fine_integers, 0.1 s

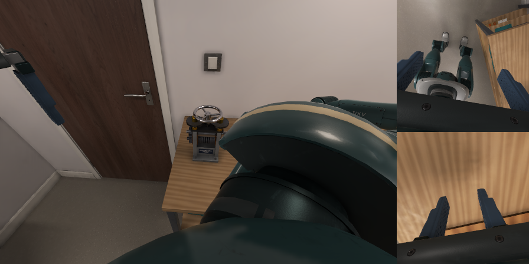R -1 -638 105, 1 0 -100, 60 -80 0, 43. L 351 -32 445, 0 0 -100, 0 -100 0, 110. Base. Head -54 41. Camera 78 -68 570, 44 -61 -66, -81 -58 0
-97,-63847,10506,-29818,-9885,-98,4280,35082,-3187,44474,31406,1,5,11000,0,0,0,-9470,7217

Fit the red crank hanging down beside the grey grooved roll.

-5955,-66827,10606,-29780,-10114,-43,4280,35086,-3187,44444,31407,8,7,11000,-9,-6,0,-9463,7212
